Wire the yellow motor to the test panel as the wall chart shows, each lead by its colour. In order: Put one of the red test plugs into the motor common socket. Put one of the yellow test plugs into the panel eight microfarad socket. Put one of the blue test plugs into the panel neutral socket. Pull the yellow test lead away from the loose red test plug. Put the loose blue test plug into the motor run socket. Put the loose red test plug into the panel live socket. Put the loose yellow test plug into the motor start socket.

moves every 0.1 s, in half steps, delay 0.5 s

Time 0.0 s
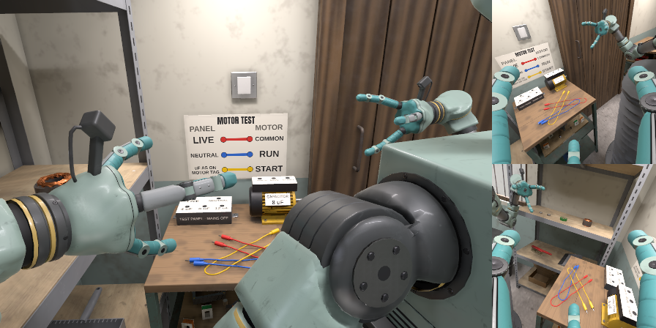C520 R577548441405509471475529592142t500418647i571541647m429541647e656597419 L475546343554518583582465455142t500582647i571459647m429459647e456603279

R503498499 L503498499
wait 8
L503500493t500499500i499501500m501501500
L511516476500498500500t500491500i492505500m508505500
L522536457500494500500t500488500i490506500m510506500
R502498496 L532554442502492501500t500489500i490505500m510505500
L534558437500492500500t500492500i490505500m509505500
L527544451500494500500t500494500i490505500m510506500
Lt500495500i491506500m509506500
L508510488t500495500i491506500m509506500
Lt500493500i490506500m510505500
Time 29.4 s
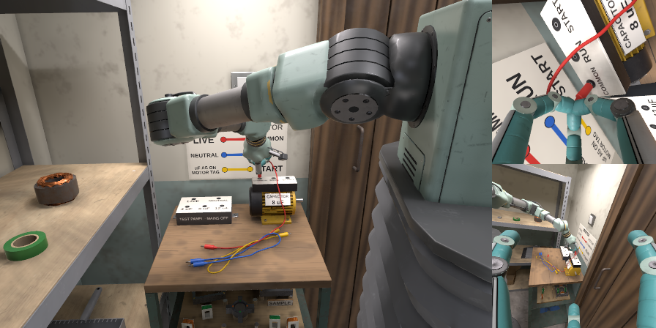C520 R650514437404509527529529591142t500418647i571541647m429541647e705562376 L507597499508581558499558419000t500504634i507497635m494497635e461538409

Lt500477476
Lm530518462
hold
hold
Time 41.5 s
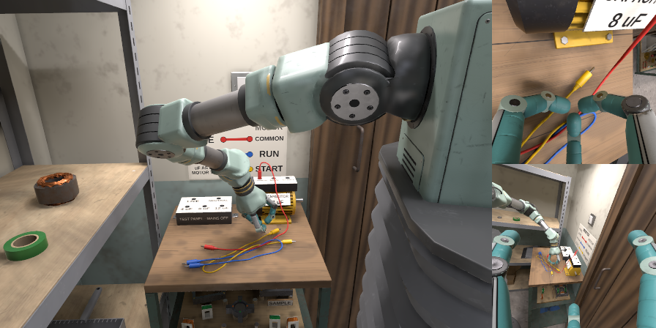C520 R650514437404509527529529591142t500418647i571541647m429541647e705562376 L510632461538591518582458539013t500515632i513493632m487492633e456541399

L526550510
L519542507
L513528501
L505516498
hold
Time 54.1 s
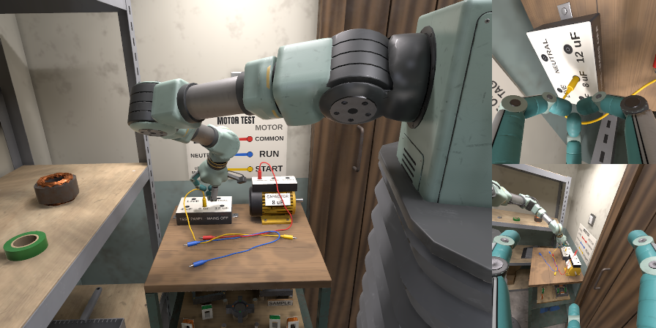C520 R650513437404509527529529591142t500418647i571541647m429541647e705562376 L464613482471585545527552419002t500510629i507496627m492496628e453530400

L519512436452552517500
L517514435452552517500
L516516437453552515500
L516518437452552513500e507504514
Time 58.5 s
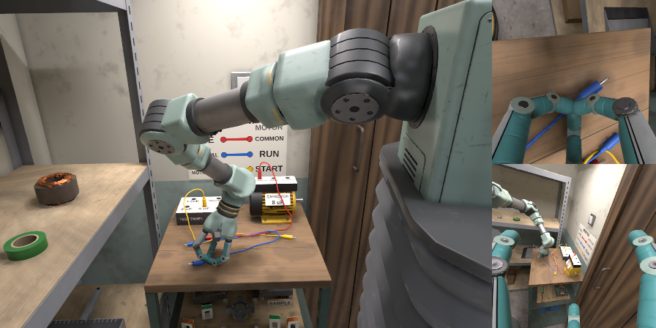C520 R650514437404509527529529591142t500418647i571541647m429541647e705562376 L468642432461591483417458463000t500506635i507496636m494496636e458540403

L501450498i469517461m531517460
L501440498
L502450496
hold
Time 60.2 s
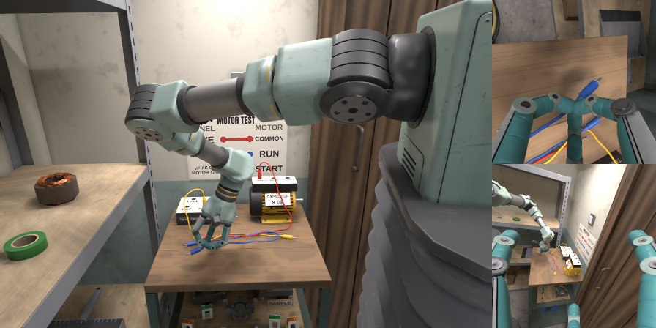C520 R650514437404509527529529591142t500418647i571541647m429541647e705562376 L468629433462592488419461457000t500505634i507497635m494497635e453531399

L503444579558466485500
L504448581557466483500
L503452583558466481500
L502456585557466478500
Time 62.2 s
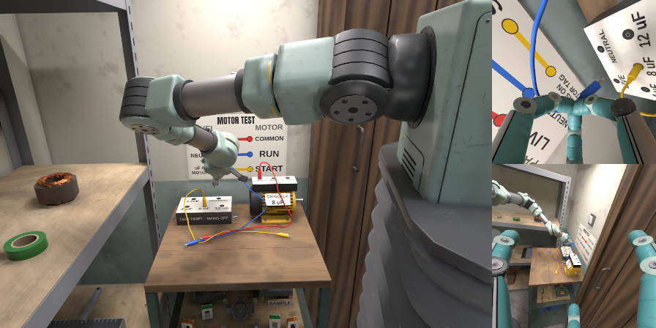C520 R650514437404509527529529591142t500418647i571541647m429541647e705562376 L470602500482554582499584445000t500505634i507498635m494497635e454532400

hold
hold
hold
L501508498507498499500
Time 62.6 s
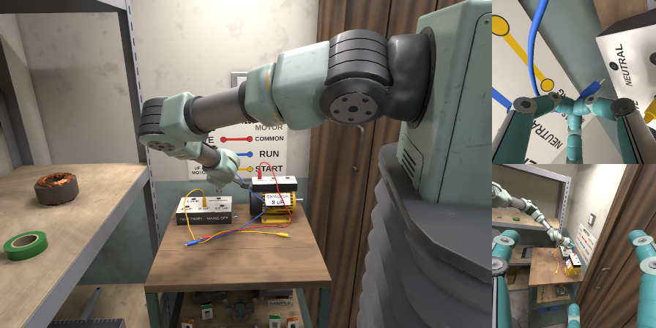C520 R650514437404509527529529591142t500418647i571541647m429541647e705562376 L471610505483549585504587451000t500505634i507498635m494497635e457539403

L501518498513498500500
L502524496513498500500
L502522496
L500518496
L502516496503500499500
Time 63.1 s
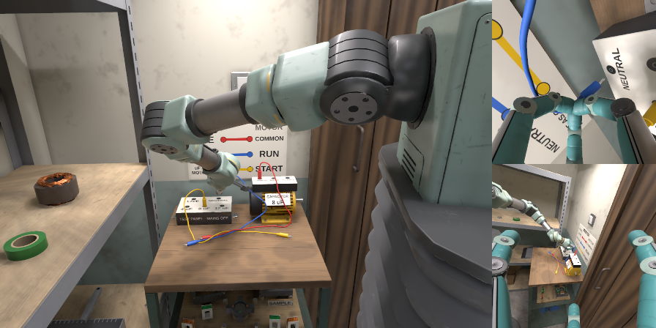C520 R650514437404509527529529591142t500418647i571541647m429541647e705562376 L471612505483549585504587451000t500505634i507498635m494497635e458540403

hold
hold
hold
hold
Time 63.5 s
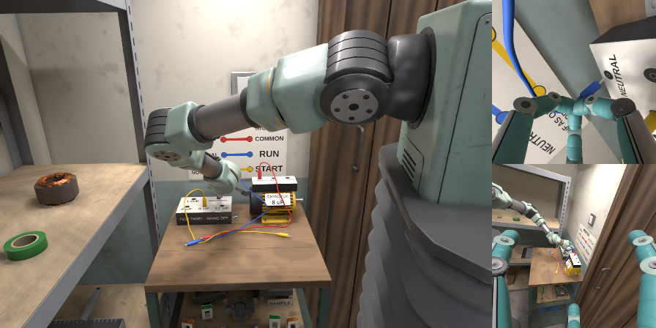C520 R650514437404509527529529591142t500418647i571541647m429541647e705562376 L471615505482544588505590456000t500505634i507498635m494497635e459545403

L501500498492500498500
L501502498484500497500
L500502500472500494500
L500502500464500492500
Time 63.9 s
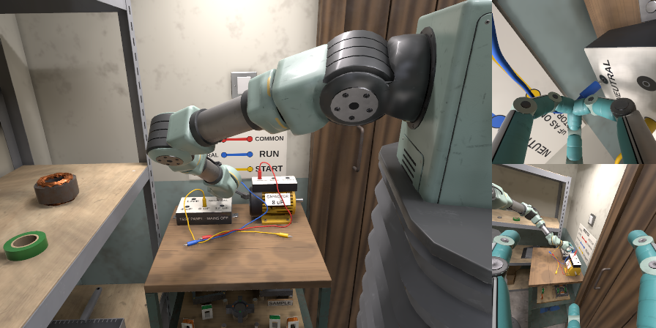C520 R650514437404509527529529591142t500418647i571541647m429541647e705562376 L471617505482543588505590457000t500505634i507497635m494497635e460546403

L500502500460500492500
L502502501456500490500
L502504501456500490500
L500504500454500489500
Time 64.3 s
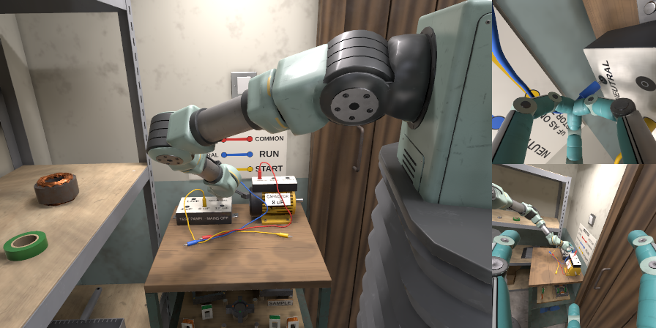C520 R650514437404509527529529591142t500418647i571541647m429541647e705562376 L471617505482546587506589454000t500504634i507497635m494497635e460545403

L500506500454500489500e523462550
L500506500456502490500
L502510501468502494500
L501518498480502495500
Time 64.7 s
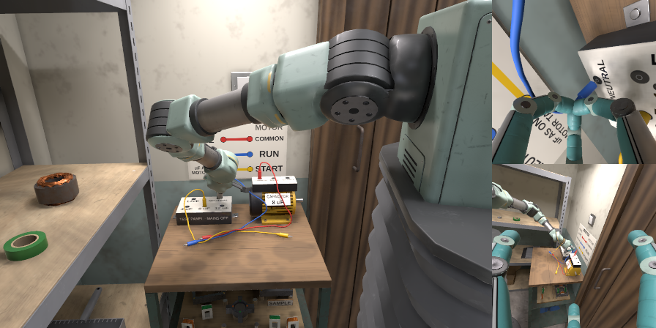C520 R650514437404509527529529591142t500418647i571541647m429541647e705562376 L471618505484562577509578439000t500504634i507497635m494497635e460539407

L502526496490500498500
L499532493
L499538493
L497542492
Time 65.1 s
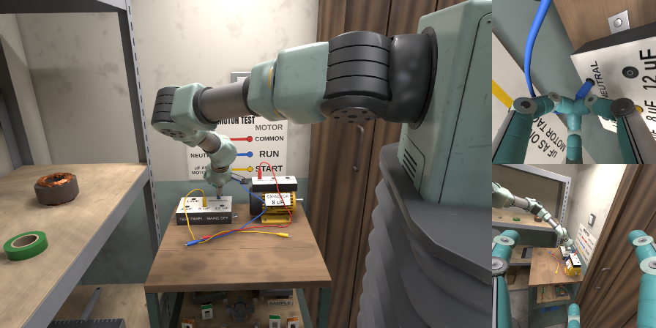C520 R650514437404509527529529591142t500418647i571541647m429541647e705562376 L471619505488580559513560421000t500504634i507497635m494497635e463532414

L497542492
Li469518463m531518462
hold
hold
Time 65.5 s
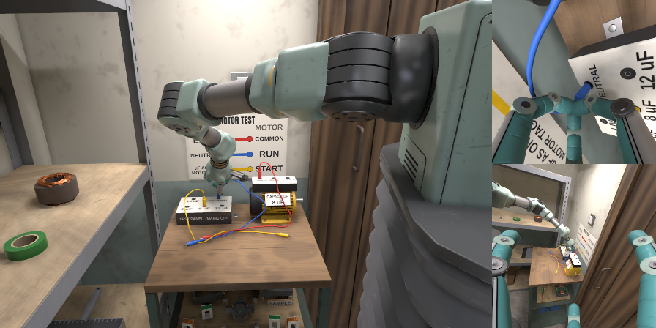C520 R650513436404509527529529591142t500418647i571541647m429541647e705562376 L471620506490583555513556418000t500504634i507497635m494496635e464533416

L500520496
L499508497
L499498497i469518462
L499490497i469518463
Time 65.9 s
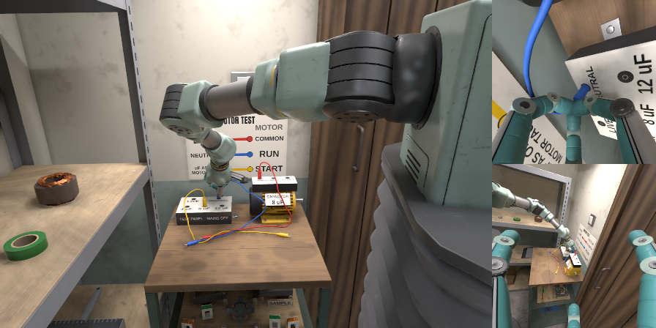C520 R651513436404509527529529591142t500418647i571541647m429541647e705562376 L471621505489583555514556418000t500503634i507496634m493496635e464534416

L500486496t500477476
L500484496i469517462m531518461
hold
Lt500477476i470517462m531518462
L501490498t500484483i476513473m525514473
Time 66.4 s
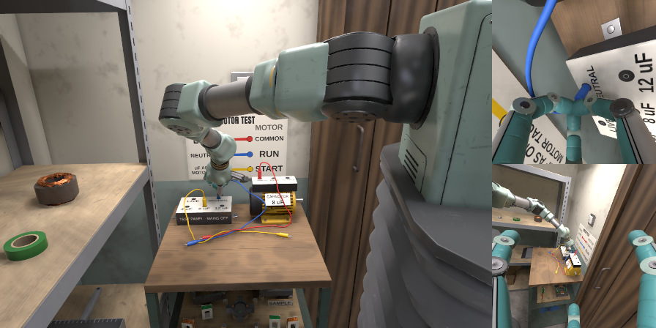C520 R650514437404509527529529591142t500418647i571541647m429541647e705562376 L471621506489583554513555418000t500503634i507496634m493496635e464533416

Lt500499493i492504489m509505489
Lt500510498i505496497m495497497
Lt500509499i506494498m493495498
Li507494500
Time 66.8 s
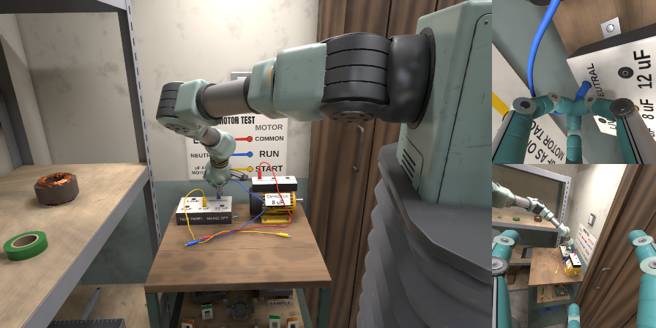C520 R650514437404509527529529591142t500418647i571541647m429541647e705562376 L471619505489584553513554417000t500504634i507497635m493497635e463532415

Li506495501m496497501
Li505496501
Lt500504500i507495501m497498500
L503496495t500505500i508495501m496497500
L504492491
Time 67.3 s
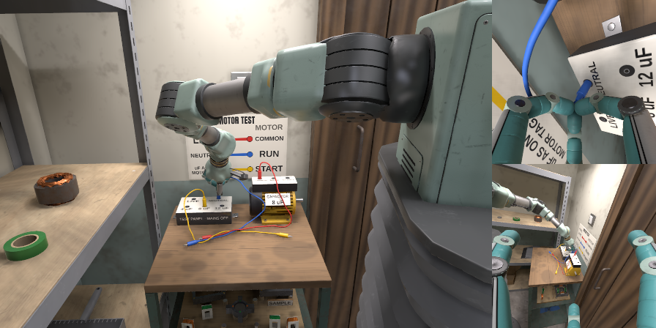C520 R650513437404509527529529591142t500418647i571541647m429541647e705562376 L471619506489584553513554417005t500512632i509495631m491495632e463532415

L506484483
L506476474t500496500i499501501m503502500
L508468464i497502500
L511462454499502502500i496503500
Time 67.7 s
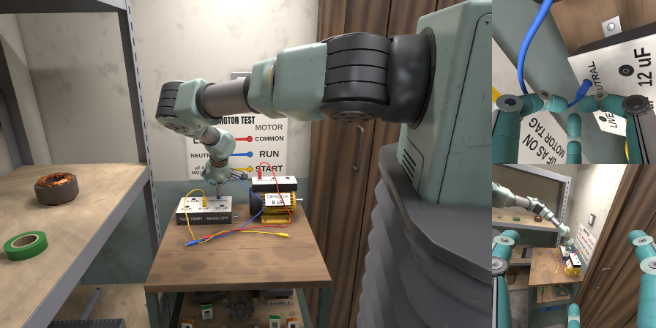C520 R650514437404509527529529591142t500418647i571541647m429541647e705562376 L471619506489584553513554417019t500517632i517490632m486492632e463532415

L514464442490508506500i496503500
L515468436481514513500i496502500
L515478434468524520500t500501500i498501500
L516486437458530524500t500497498i495502497m505503497
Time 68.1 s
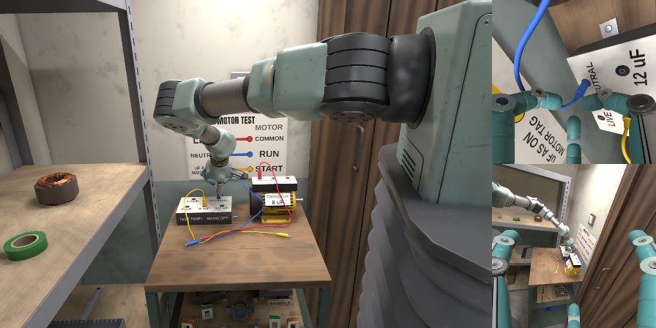C520 R650514437404509527529529591142t500418647i571541647m429541647e705562376 L471617503489584553513554417023t500517633i520488633m485491632e461530413

L517496441452536526500t500499500i498501500m501500500
L515504445449538524500t500497498i495503497m504503497
L514510447448540522500t500501501i500500501m498499501e524496538
L511514448446542521500
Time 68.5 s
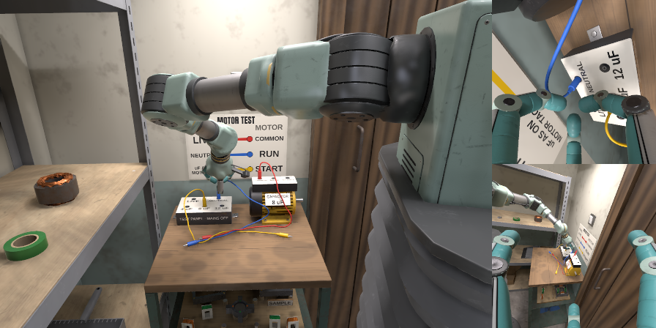C520 R650513437404509527529529591142t500418647i571541647m429541647e705562376 L473613496489585551510552415016t500515633i516491633m487492632e458527409

L511516452445542518500m497498502
L511520454446542516500
L511524454446542512500
L508528455445542509500
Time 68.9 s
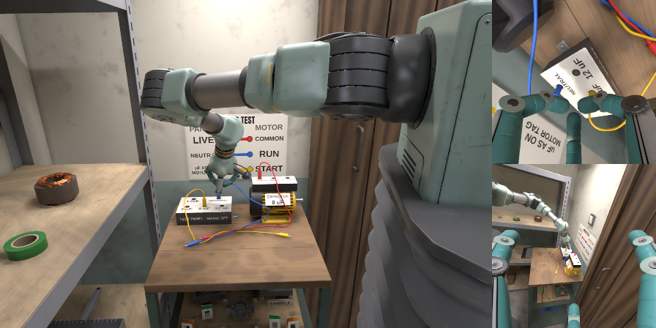C520 R650514437404509527529529591142t500418647i571541647m429541647e705562376 L475612486483594531486528405009t500513631i511493631m490494630e459525411

L506532454444540507500
L503536455445540505500
L501542456448536502500
L497546459453532500500
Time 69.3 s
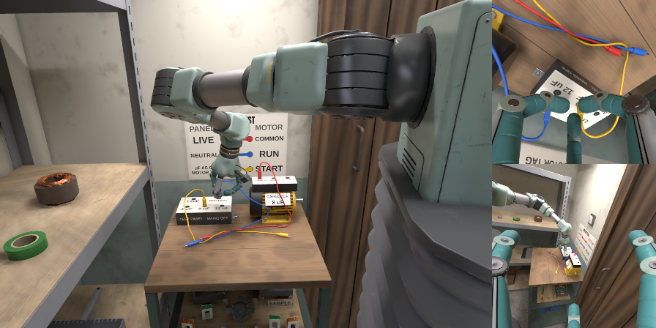C520 R650513437404509527529529591142t500418647i571541647m429541647e705562376 L476615479478597510466503406013t500514632i513493632m487493632e462525416

L494550462465524499500
L492550465478516501500
L491538476
hold
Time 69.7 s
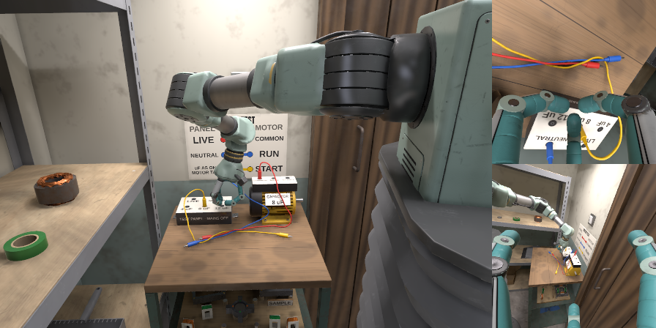C520 R650514437404509527529529591142t500418647i571541647m429541647e705562376 L476621471473595485445472421013t500514632i513492632m487492632e470530424

L497506492
hold
hold
hold
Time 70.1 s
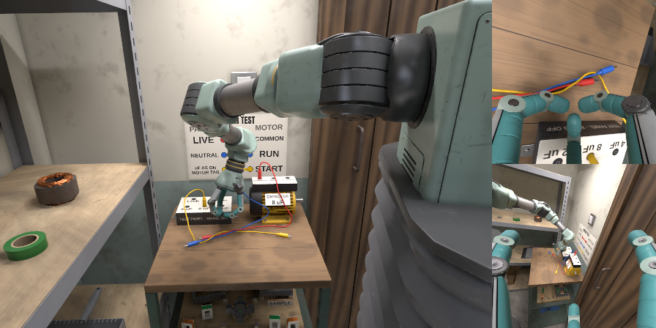C520 R650514437404509527529529591142t500418647i571541647m429541647e705562376 L475629465470591471436458436013t500514632i513492632m487492632e475535427

L494514493
L487530485
L483546481
L483548481
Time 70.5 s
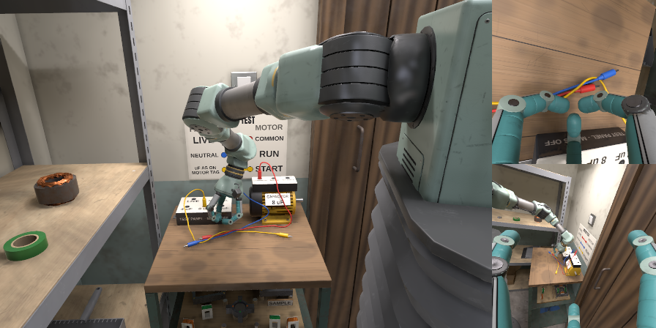C520 R650514437404509527529529591142t500418647i571541647m429541647e705562376 L475631464469591471435458437013t500514632i513492632m487492632e475536426

L485540484
L490528489
hold
hold
L499500497
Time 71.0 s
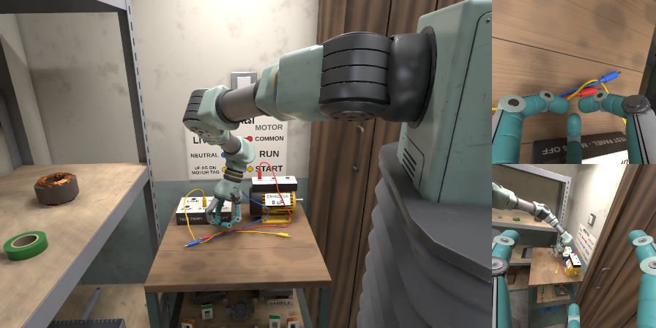C520 R650514437404509527529529591142t500418647i571541647m429541647e705562376 L473635463469591470435457437013t500514632i513492632m487492632e475539426

Lt500496500i497502500m503502500
Lt500495500m504502500
Lt500495500i496502500m504502500
Lt500495500i496502500m504502500
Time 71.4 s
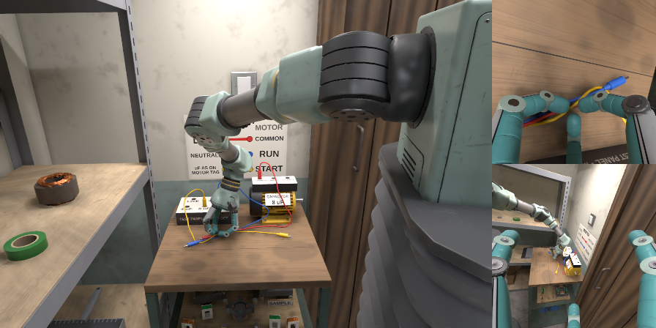C520 R650514437404509527529529591142t500418647i571541647m429541647e705562376 L471640461470591470435458437013t500514632i513492632m487492632e476541425

Lt500495500i496502500m504502500
Lt500496500i496502500m504503500
Lt500495500i496503500m504503500
Lt500494499i496503499m505503499
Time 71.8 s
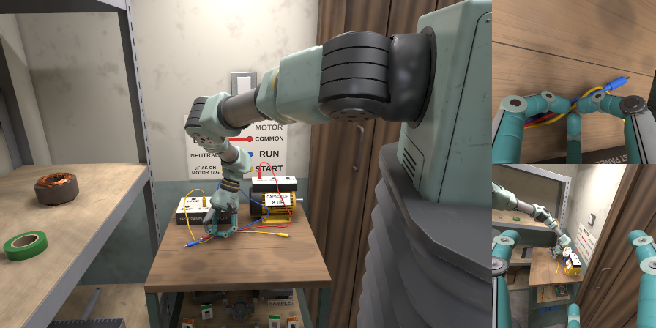C520 R650514437404509527529529591142t500418647i571541647m429541647e705562376 L471640461469591471435458437008t500511633i511494632m489494632e476542425

Lt500494499i495504499m506504499
Li494504498m507504498
Lt500494496i494504496m506504495
L502492496t500489491i488507489m512507489
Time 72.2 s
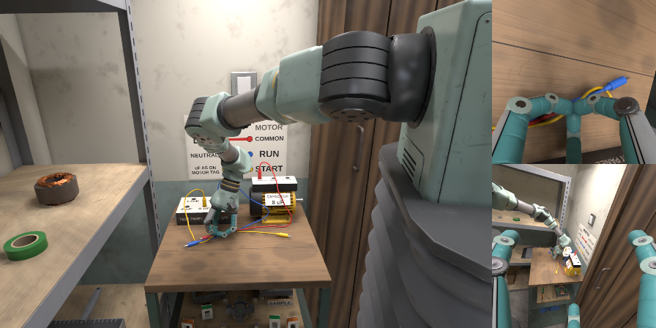C520 R650514437404509527529529591142t500418647i571541647m429541647e705562376 L471640461469591471435458437000t500507633i507495633m492495633e476542425

L502486496t500485488i483510484m517510484
L502476492t500485487i482510483m518511483
L501466487i482510484
L500454480e477462492
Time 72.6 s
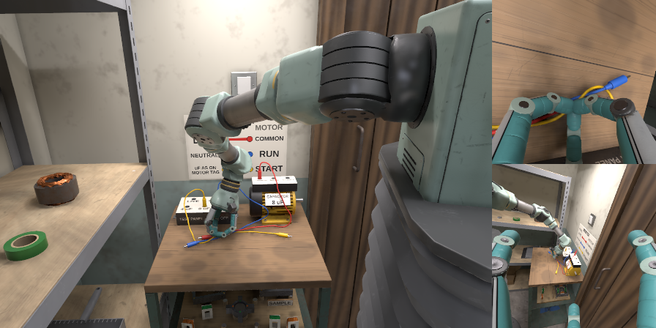C520 R650514437404509527529529591142t500418647i571541647m429541647e705562376 L471640461469591471435458437000t500505636i507496636m493496636e476542425

L500448476e473460487
L501458478t500485488
hold
L502488492
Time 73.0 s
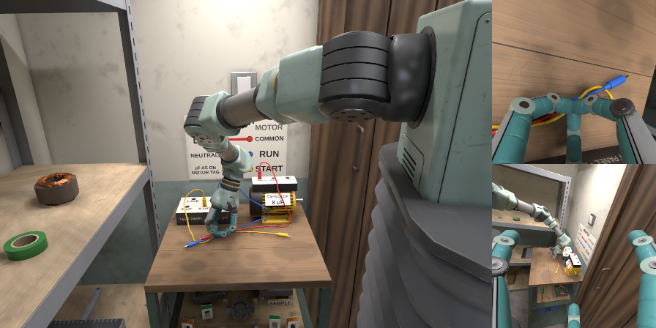C520 R650514437404509527529529591142t500418647i571541647m429541647e705562376 L471639461469591471435458436000t500504635i507496635m493496635e474540425

hold
hold
hold
hold
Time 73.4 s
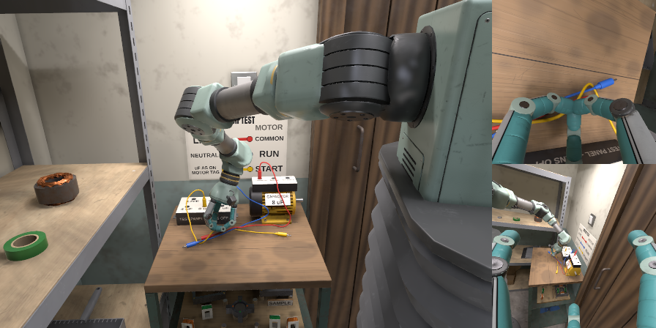C520 R650513437404509527529529591142t500418647i571541647m429541647e705562376 L471633458469591471435458436000t500504635i507496635m493496635e471535423

L497482492
L494468489500502500500
L490450484501504498500
L487436481501506498500
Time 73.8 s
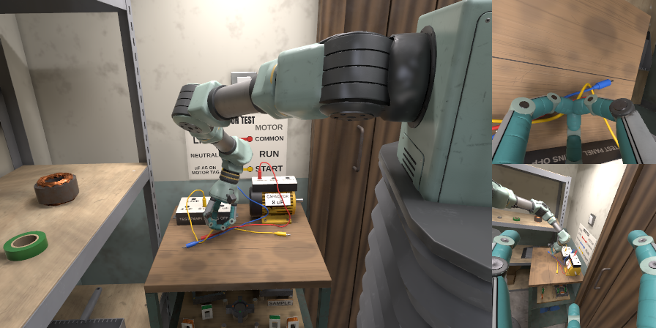C520 R650514437404509527529529591142t500418647i571541647m429541647e705562376 L471632458469591471435458437000t500504635i507496635m493496635e470534422

L482422476501508498500
L483410474500510500500
L485402471500512500500
L487396472500514500500
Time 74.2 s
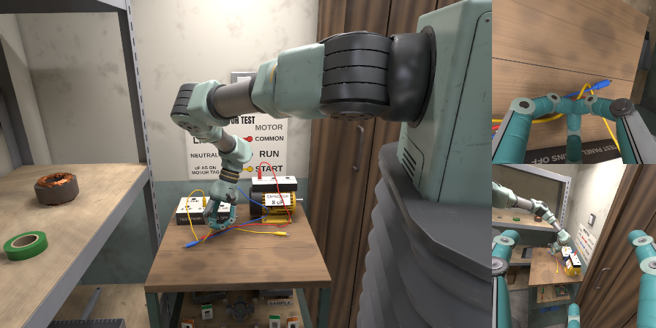C520 R650514437404509527529529591142t500418647i571541647m429541647e705562376 L471629457469591471435458437000t500504635i507496635m493496635e468532421

L489394471500516500500
L491394472500516500500
L496394471499516502500
L500396471499514502500
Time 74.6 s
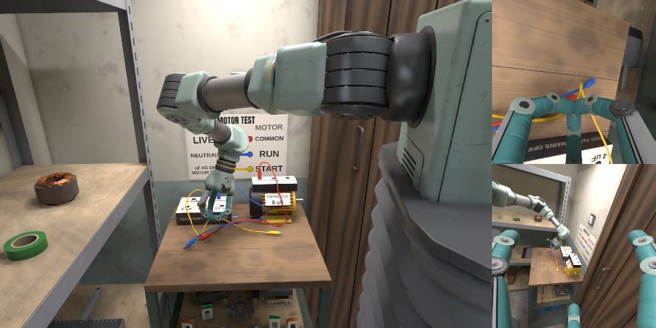C520 R650514437404509527529529591142t500418647i571541647m429541647e705562376 L468620454469591472433459439000t500504635i507496635m493496635e463527416

L505396471499514502500
L511398472500514500500
L515406472500514500500
L519416474498512499500
